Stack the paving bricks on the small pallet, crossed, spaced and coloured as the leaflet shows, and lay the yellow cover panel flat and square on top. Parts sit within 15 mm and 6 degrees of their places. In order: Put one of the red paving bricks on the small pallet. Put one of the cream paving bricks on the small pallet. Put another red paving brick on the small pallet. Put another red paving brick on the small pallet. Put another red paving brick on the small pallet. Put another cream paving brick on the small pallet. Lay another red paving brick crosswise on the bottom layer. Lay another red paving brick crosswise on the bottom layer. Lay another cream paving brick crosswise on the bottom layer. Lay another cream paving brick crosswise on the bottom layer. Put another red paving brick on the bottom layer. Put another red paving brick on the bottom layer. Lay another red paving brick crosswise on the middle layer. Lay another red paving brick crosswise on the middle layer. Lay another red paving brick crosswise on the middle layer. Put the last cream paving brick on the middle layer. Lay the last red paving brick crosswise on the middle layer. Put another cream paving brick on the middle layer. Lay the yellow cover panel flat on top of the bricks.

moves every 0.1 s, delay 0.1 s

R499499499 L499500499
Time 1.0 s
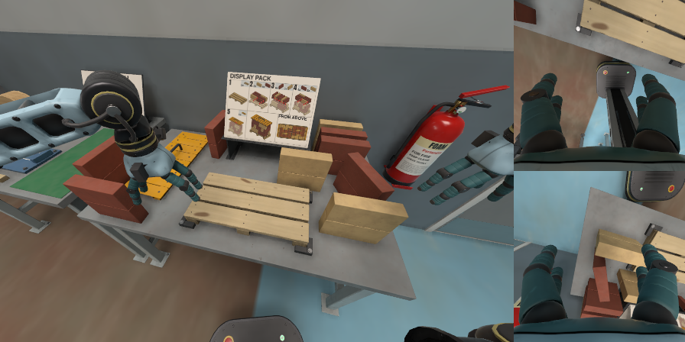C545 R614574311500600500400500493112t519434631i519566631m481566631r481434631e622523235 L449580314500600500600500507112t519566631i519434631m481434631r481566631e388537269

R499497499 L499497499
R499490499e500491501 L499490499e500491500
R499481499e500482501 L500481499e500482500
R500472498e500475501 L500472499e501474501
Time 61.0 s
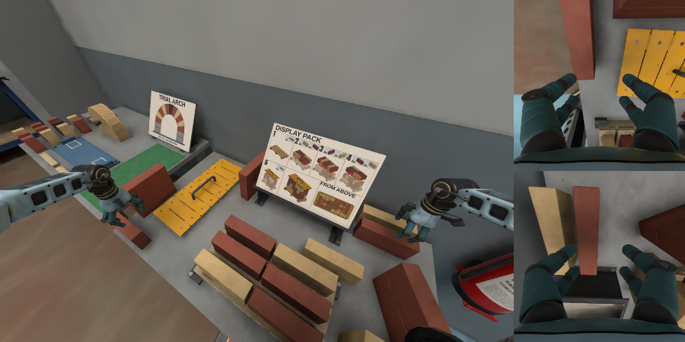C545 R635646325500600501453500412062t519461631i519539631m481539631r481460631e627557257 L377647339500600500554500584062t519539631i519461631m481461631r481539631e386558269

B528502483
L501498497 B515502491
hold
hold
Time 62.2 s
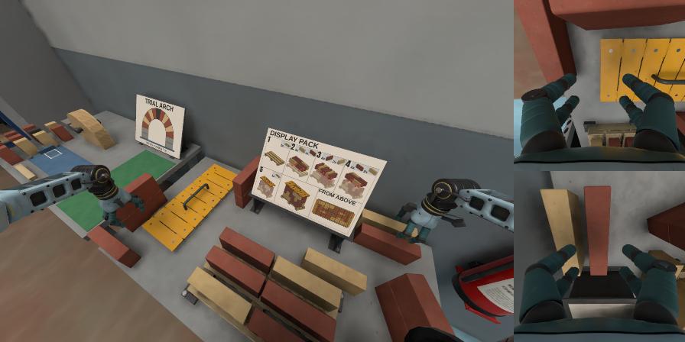C545 R635646324500600500453500412062t519461631i519539631m481539631r481460631e627557256 L378647338500600500554500584062t519539631i519461631m481461631r481539631e386558270

hold
hold
R500509499 L494506492t500502500i500498500m500498500r500502500
R500520499 L487513483500499500500
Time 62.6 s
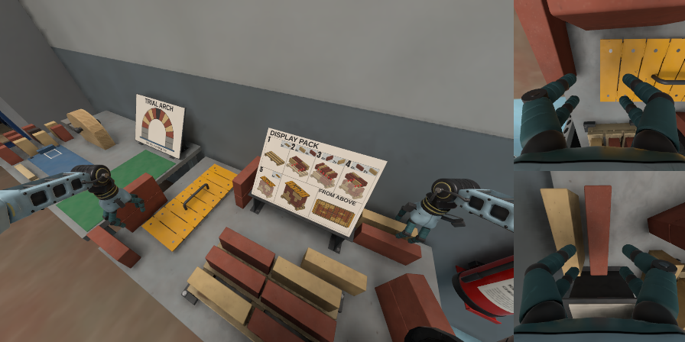C545 R635646324500600500453500412062t519461631i519539631m481539631r481460631e627557255 L378648338500600500554500584062t519539631i519461631m481461631r481539631e386558269

R500532500 L479519468500497500500
R499538501 L474521456500496500500
R499536501 L470520453500495500500
R500529500 L466519457500495500500
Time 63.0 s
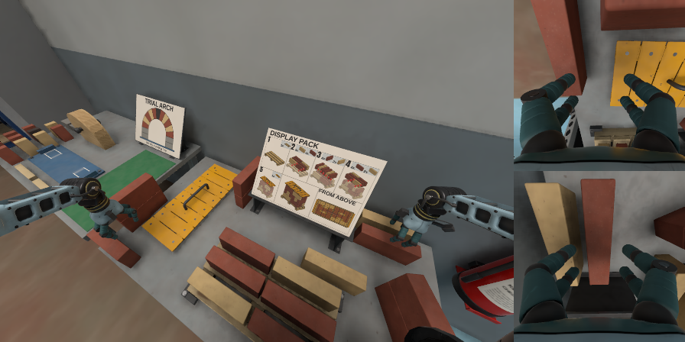C545 R635657325500600500453500412062t519461631i519539631m481539631r481460631e625560260 L371654327500600500551500586066t519541631i519459631m481459631r481541631e383559264

R500517500 L462517472500496500500
R500508499 L458516488500497500500
L462515501500498500500
L471514506
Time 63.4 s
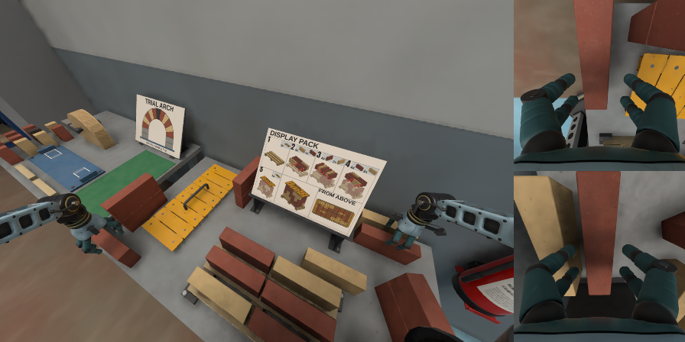C545 R635663325500600500453500412062t519461631i519539631m481539631r481460631e624563264 L358660319500600500547500588066t519541631i519459631m481459631r481541631e381562259

L483509506
hold
hold
hold
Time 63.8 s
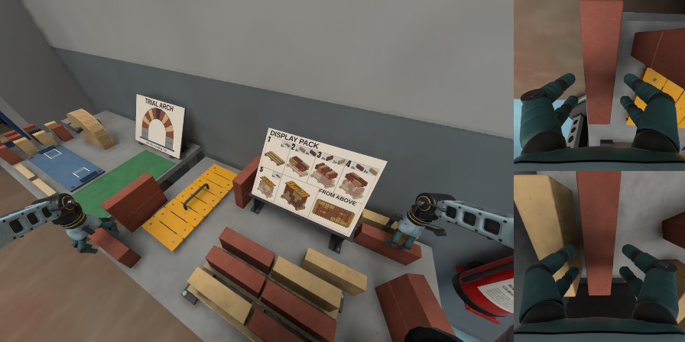C545 R636663325500600500453500412062t519461631i519539631m481539631r481460631e624563264 L352663321500600500546500589066t519541631i519459631m481459631r481541631e385568264

hold
L500500499
hold
L500500499
L499500499
hold
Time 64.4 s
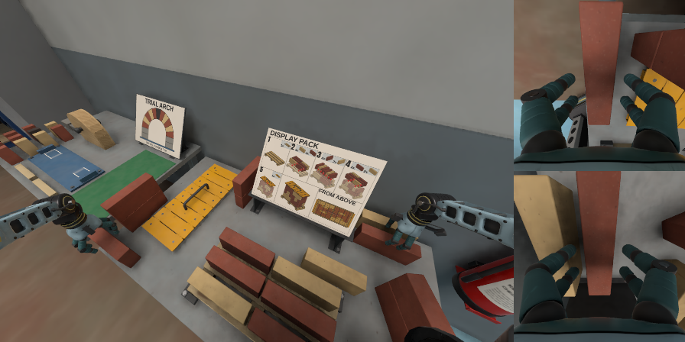C545 R635663325500600500453500412062t519461631i519539631m481539631r481460631e624563264 L352663321500600500546500589066t519541631i519459631m481459631r481541631e385568264

L500500499
hold
hold
L500509499t500495500i500505500m500506500r500495500
L500518499
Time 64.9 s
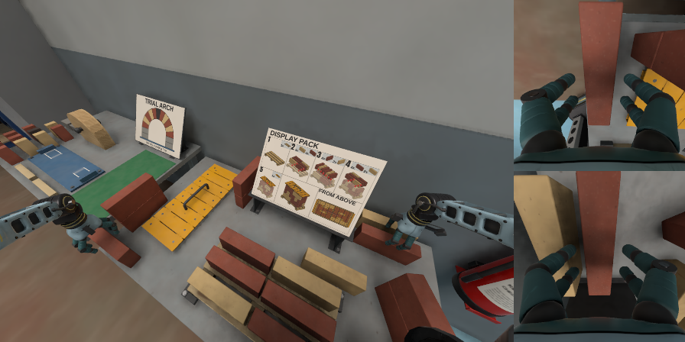C545 R635663325500600500453500412062t519461631i519539631m481539631r481460631e624563264 L352664321500600500546500589064t519540631i519460631m481460631r481540631e385569265

L500522499t500495500i500505500r500495500
R500500500 L501518499t500495500i500505500m500505500r500495500
L501511499t500495500i500505500m500505500r500495500
Lt500495500i500505500m500505500r500495500
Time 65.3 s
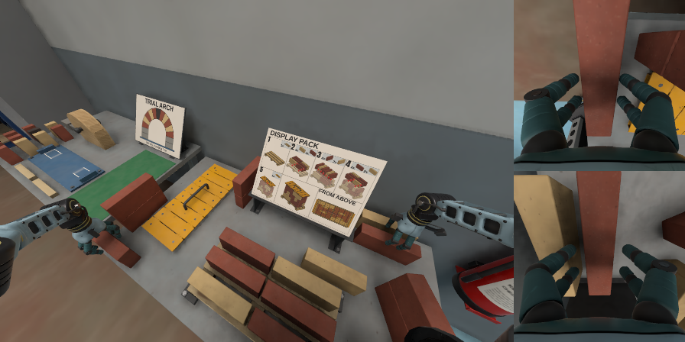C545 R636663325500600500453500412062t519461631i519539631m481539631r481460631e624563264 L352671321500600500546500589051t519533631i519466631m481467631r481534631e389575268

Lt500495500i500505500m500505500r500495500
Lt500500499i500505500m500500501r500495500
Lt500494499i500508499m500508499r500492499
Lt500481495i500527492m500528492r500474492
Lt500470489i500542481m500543480r500458481
L500498499t500468487i500546477m500546476r500454477
L501487498500501500500
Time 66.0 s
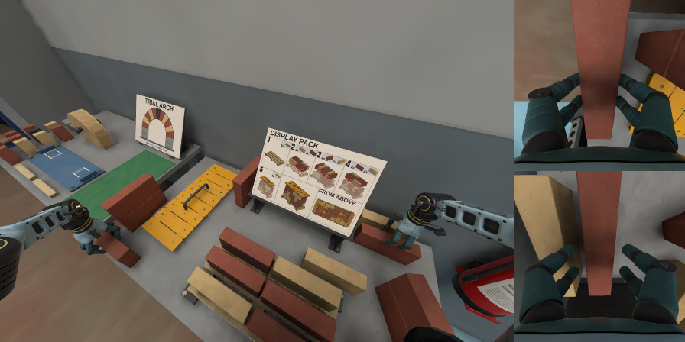C545 R636663325500600500453500412062t519461631i519539631m481539631r481460631e624563264 L352671321500600500546500589043t519530630i519470631m481470631r481530631e390575268

L505475495500502500500
L515461488501505500500i500545476
L529450480501509500500
L544442473501513500500
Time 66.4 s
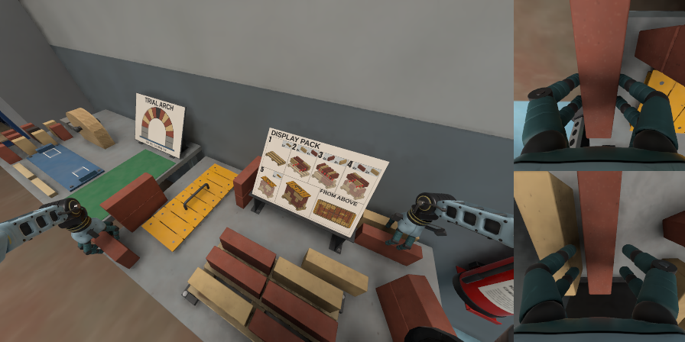C545 R636662324500600500453500412062t519461631i519539631m481539631r481460631e626563262 L355665318500600499550501587043t519529630i519470631m481470631r481529631e383564258

L553446471501516499500
L557451472500518499500
L559460474500518499500
L560464476500519499500
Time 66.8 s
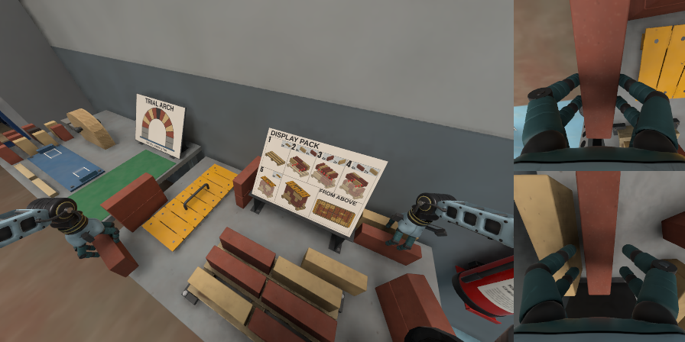C545 R636663325500600500453500412062t519461631i519539631m481539631r481460631e625563264 L371650309499600500565501576043t519529630i519470631m481470631r481529631e376556241

L561465478500519499500
L562465479500519499500
L563465481499519499500
L563466483499519499500
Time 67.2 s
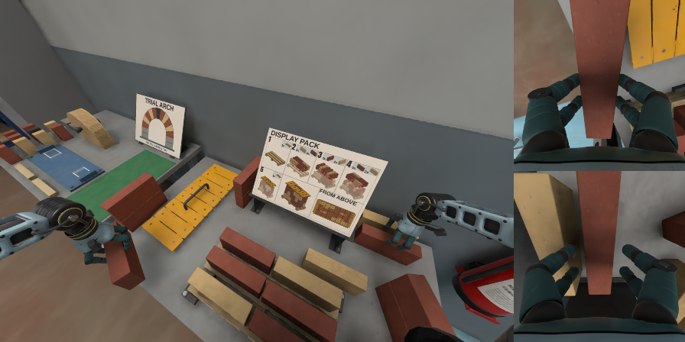C545 R636663325500600500453500412062t519461631i519539631m481539631r481460631e625563263 L389642303499600501578500562043t519529630i519470631m481470631r481529631e375556233

L564467485499520499500
L564469487500520499500
L565470488500520499500
L566472488500520499500e503493533
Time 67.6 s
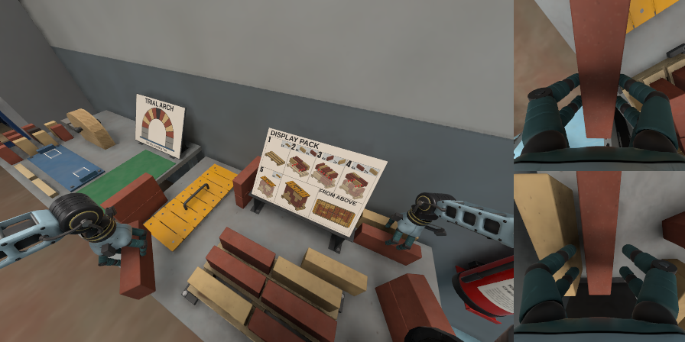C545 R636663325500600500453500412062t519461631i519539631m481539631r481460631e624563264 L410633298500600500590500543043t519529630i519470631m481470631r481529631e375555233

L567474489500520500500e506491543
L568478490500520500500e511487550
L568482490500521500500e517486557
L569486490499521499500
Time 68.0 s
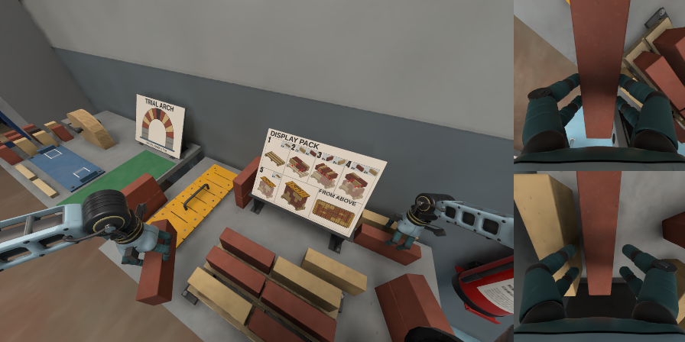C545 R636663325500600500453500412062t519461631i519539631m481539631r481460631e624563264 L432627295499600501598501521043t519529630i519470631m481470631r481529631e376553246

L569488490499521499500
L570490491500521499500
L570491491500521499500
L570493490500521499500
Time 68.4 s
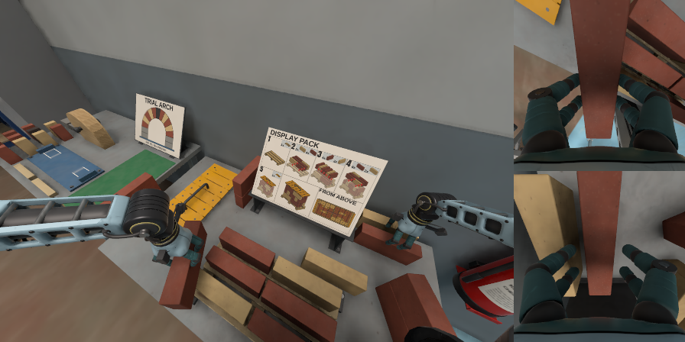C545 R636662325500600500453500412062t519461631i519539631m481539631r481460631e624562263 L457623292499600500600501494043t519529630i519470631m481470631r481529631e389548273

L570494488500521499500
Re499502502 L569496488500521499500e564501548
Re499503502 L567497487500520499500e565503540
Re498498504 L560499487500518498500e560504529
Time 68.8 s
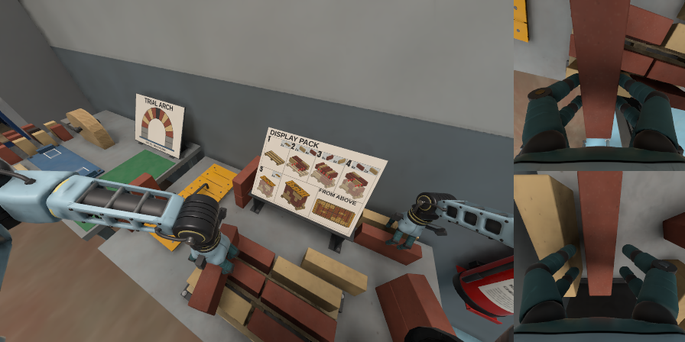C545 R635663325500600500453500412062t519461631i519539631m481539631r481460631e624563263 L480624289499600500595501470043t519529630i519470631m481470631r481529631e410549290

Re499498505 L550502488500515498500e551506521
L535505490500511498500e536509513
L522508493500507499500e526509508
L511509496500504499500e515506503
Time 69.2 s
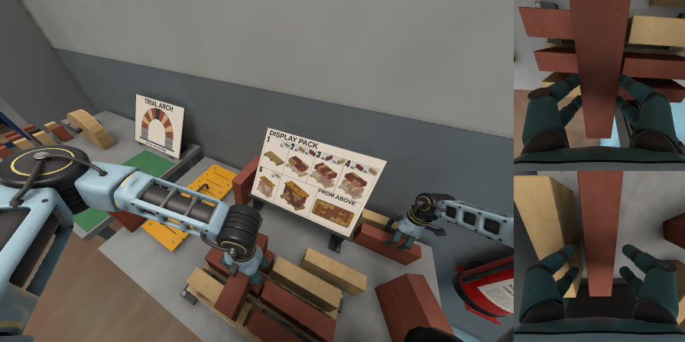C545 R635663325500600500453500412062t519461631i519539631m481539631r481460631e623562264 L496628286499600500589501455043t519529630i519470631m481470631r481529631e424553296

L505508497e508503502
L502503498
hold
hold
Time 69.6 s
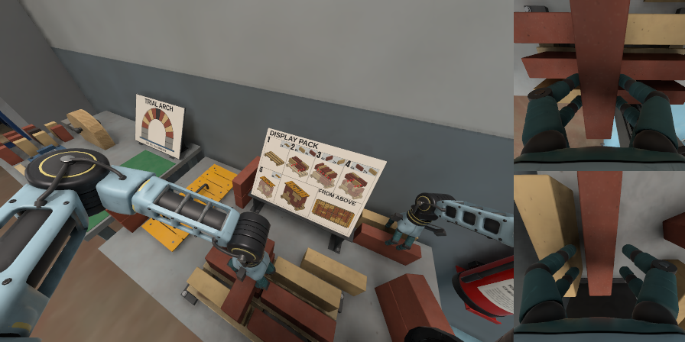C545 R635663325500600500453500412062t519461631i519539631m481539631r481460631e623562264 L498632285500600500588500452043t519529630i519470631m481470631r481529631e426554297

hold
R499510499t500505500i500495500m500495500r500505500 L500502499t500484496i500526492m500526492r500475492
R499520499 L500501499t500500501i500501500m500501500r500501500
R499523499t500505500i500495500m500495500r500505500 Lt500502500i500498500m500498500r500502500
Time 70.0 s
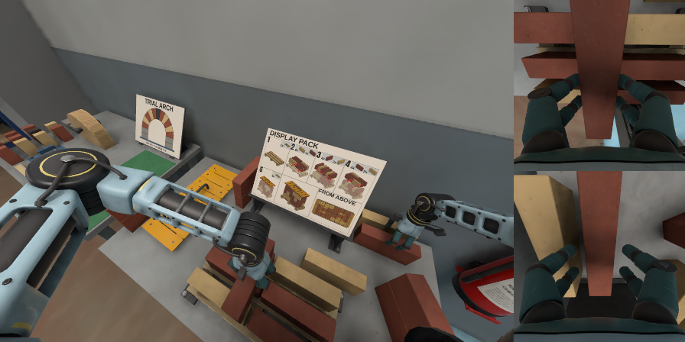C545 R635665325500600500453500412058t519463631i519537631m481537631r481462631e622564266 L498632286500600500588500452044t519529630i519469631m481469631r481529631e426554297

R500517499t500505500i500495500m500495500r500505500 L499498499t500504500i500496500m500496500r500504500
R499508499t500505500i500495500m500495500r500505500 L499488499t500510500i500491500m500491500r500510500
R499502499t500505500i500495500m500495500r500505500 L496477499t500510500i500490500m500490500r500510500
Rt500501500i500501500m500499500r500505500 L488472502500498500500t500507500i500493500m500493500
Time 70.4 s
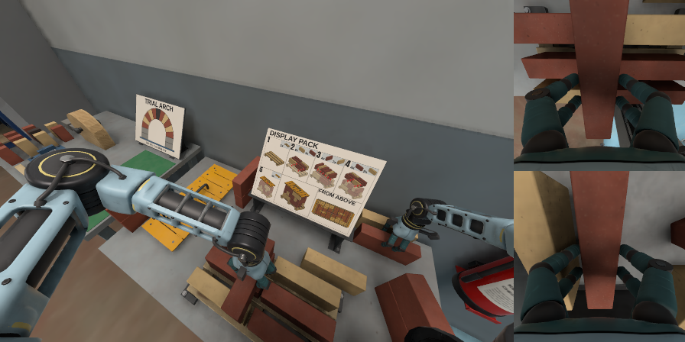C545 R635671325500600500453500412048t519469631i519533631m481532631r481468631e621566268 L498630286500600500588500452058t519537631i519463631m481463631r481536631e425552297

Rt500501500i500499500m500499500r500501500 L476475505500497500500t500502500i500498500m500498500r500503500
Rt500513497i500480496m500480496r500518496 L460483511500495500500
Rt500525492i500462486m500463486r500535487 L446491514500493500500
Rt500533486i500452476m500452475r500546476 L437497517500491500500
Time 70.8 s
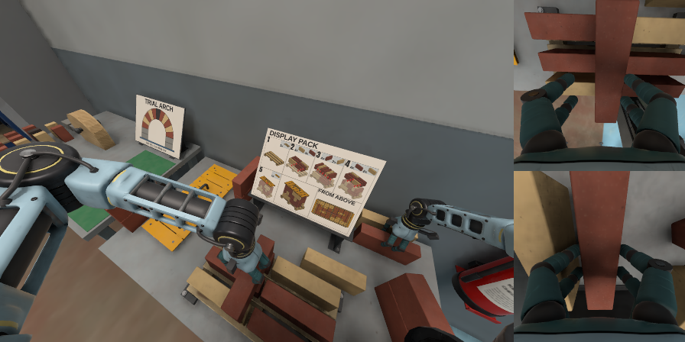C545 R635671325500600500453500412046t519470631i519532631m481532631r481470631e621566268 L491622288500600500589500455066t519541631i519459631m481459631r481541631e417549294

R499496499m500453476r500545477 L432501518499490501500
R499486499i500454476m500454476 L430504518499490501500
R499471499 L430505518500490501500
R498451498 L429506517500490501500e457500450
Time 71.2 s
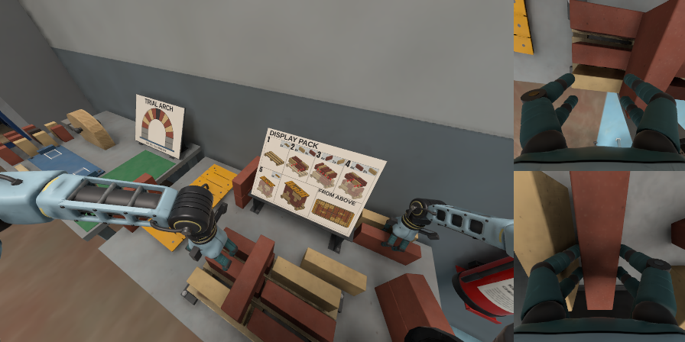C545 R635671325500600500453500412043t519471631i519530631m481530631r481471631e621566267 L470622294501600500594499465066t519541631i519459631m481459631r481541631e396548281

R497433495 L428507516501490501500
R495425491 L427507516500490501500
R493413488 L428508517500491501500
R491414485 L428508518500491501500
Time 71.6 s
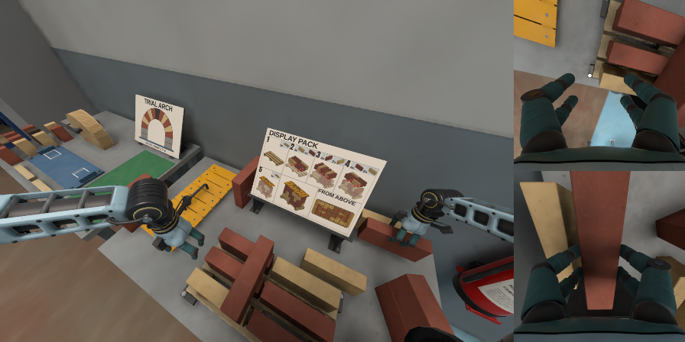C545 R634651323500600500453500412043t519471631i519531631m481530631r481471631e626557254 L444624301501600500597499477066t519541631i519459631m481459631r481541631e379550258

R490417482 L429509518500490501500
R487425478499499500500 L428509518500490501500
R484428476499497501500 L428508517500491501500
R479430474500493501500 L428508518501493501500
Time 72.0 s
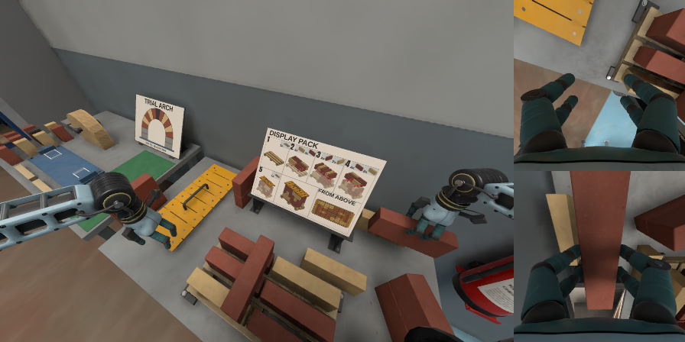C545 R631629318500600500453500412043t519472631i519531631m481530631r481471631e628554243 L423627307501600499599499487066t519541631i519459631m481459631r481541631e376552249

R475432472500489501500 L428508518
R469435471500485500500 L428509518
R462439471500482500500e499501479 L429509518
R455449473499479500500e499503486 L429509518
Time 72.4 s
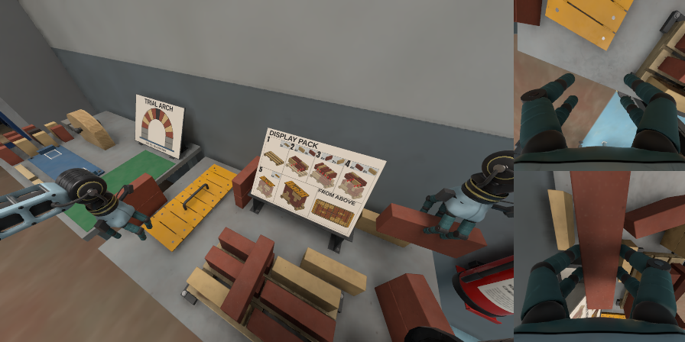C545 R623606308500600500465500406043t519472630i519531631m481530631r481471631e628552230 L397629314501600500600499493066t519541631i519459631m481459631r481541631e374553244

R448459477499477500500e500504493 L429509518
R443473482499476501500e501503502 L432509517e504499519
R440484487500475501500 L437510516e505499523
R438495492500475501500 L449511513
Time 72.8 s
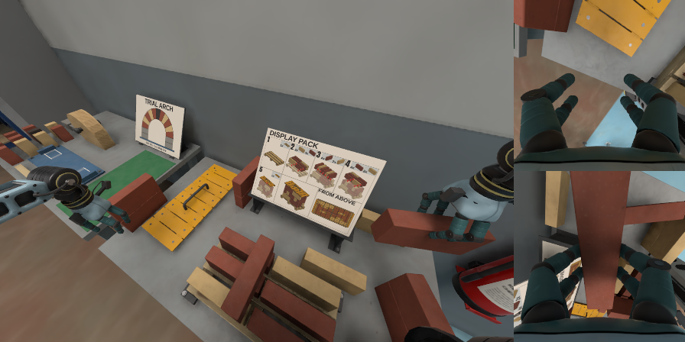C545 R606595301501600500490500400043t519472630i519531631m481530631r481471631e628553229 L375633321501600500600499493066t519541631i519459631m481459631r481541631e376553249

R436502496499475501500 L462511509
R434506499499475501500 L477508504
R433508501500475501500
R433510503500475501500 L495502500
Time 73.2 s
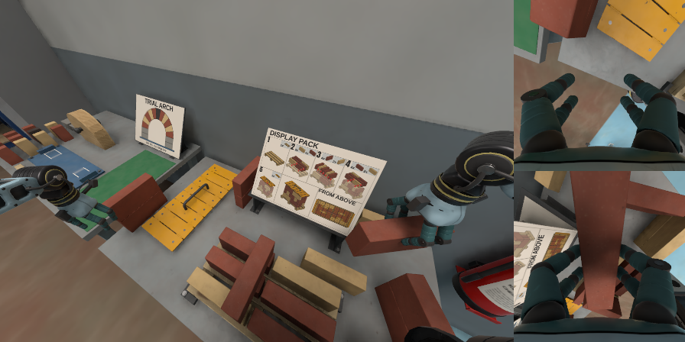C545 R588597300501600500516499401043t519472630i519531631m481530631r481471631e629552236 L364635324501600500600499493066t519541631i519459631m481459631r481541631e377554253

R433511503500476501500
R433512502500475501500
R433513501501475501500
R434513498501475501500e474504566
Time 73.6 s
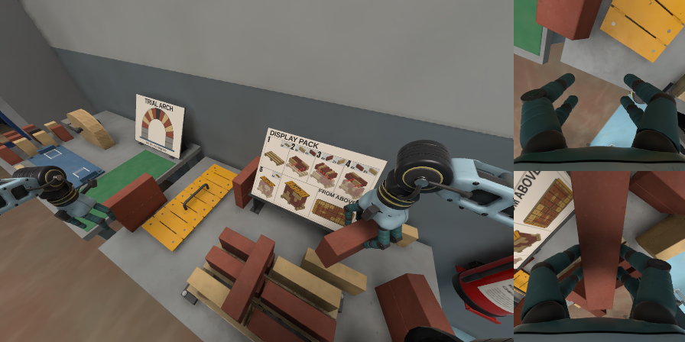C545 R563604302501600499546499411043t519472630i519531631m481530631r481471631e625553262 L363636324500600500600500493066t519541631i519459631m481459631r481541631e378554253

R436513495501475501500e468505563
R438513490500475501500e464506559
R441514484500476501500e462508553
R443514477500476501500e459511548
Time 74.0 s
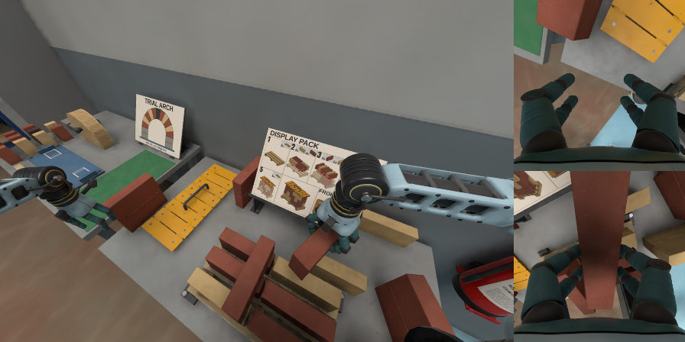C545 R543611300501600500570499428043t519472630i519531631m481530631r481471631e614555282 L363636324500600500600500493066t519541631i519459631m481459631r481541631e378554253

R446514471500476501500e457512543
R450515462500480501500e455514538
R456517456500486501500e454514533
R464518455500492501500e458515526
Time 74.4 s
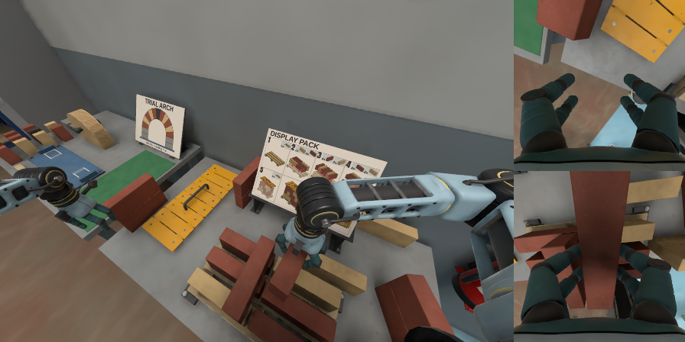C545 R527618293501600500584499446043t519472630i519531631m481530631r481471631e603560293 L363637324500600500600500493066t519541631i519459631m481459631r481541631e378554253

R473518460e464517518
R483517469e475517510
R490516478e484514505
R496513487e492509502
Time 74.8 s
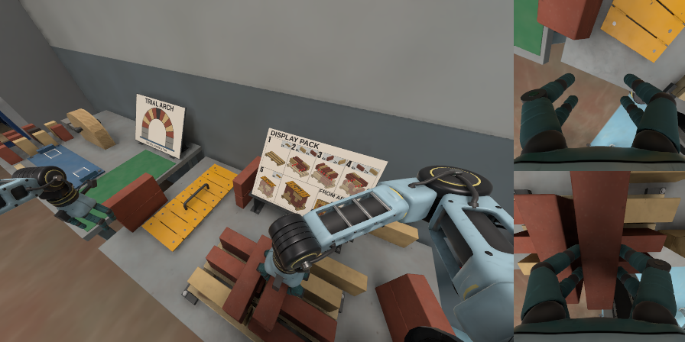C545 R516627279501600500588499452043t519472630i519531631m481530631r481471631e589567300 L363636324500600500600500493066t519541631i519459631m481459631r481541631e379554253

R499509493e496506500
R500503497e499502500
R500498498e500499500
Re499499500
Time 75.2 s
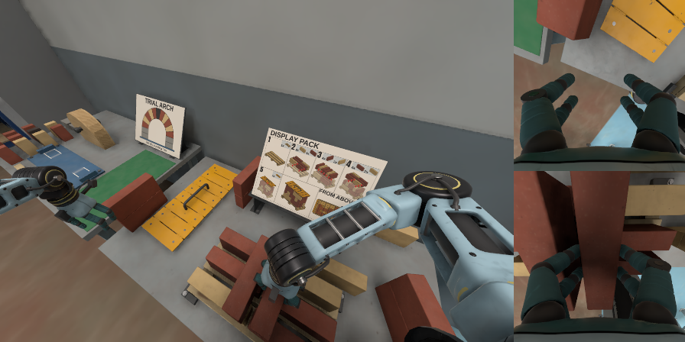C545 R516631277501600500588499452043t519472630i519531631m481530631r481471631e587569300 L363636324500600500600500493066t519541631i519459631m481459631r481541631e378554253

hold
hold
hold
hold
hold
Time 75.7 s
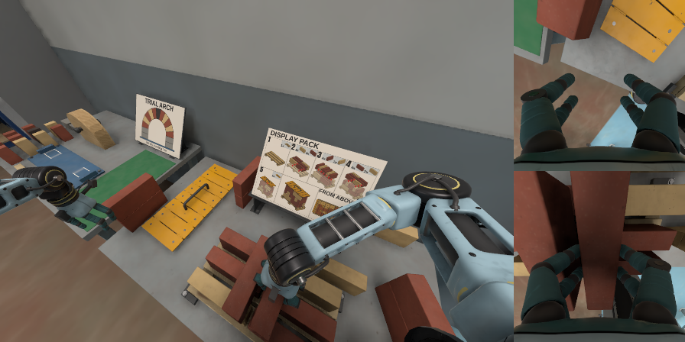C545 R515631277501600500588499452043t519472630i519531631m481530631r481471631e587569300 L363636324500600500600500493066t519541631i519459631m481459631r481541631e378554253

L502498498
hold
hold
L501498498
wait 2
R500500498t500516495i500474492m500474492r500525492
